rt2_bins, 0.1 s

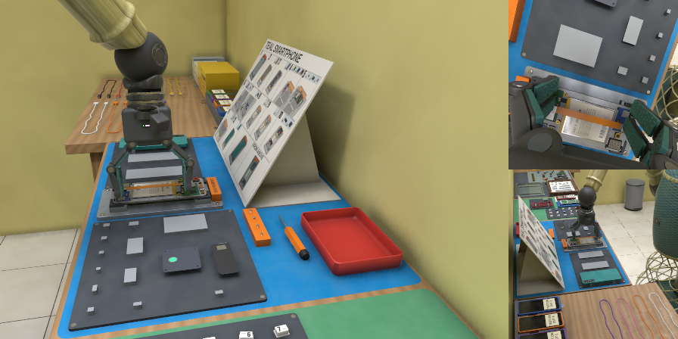R 627 30 37, 0 -19 -98, -100 6 -1, 106. Camera 603 -649 359, 28 88 -39, 96 -29 2

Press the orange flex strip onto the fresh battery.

0 128 128 127 128 128 128 31
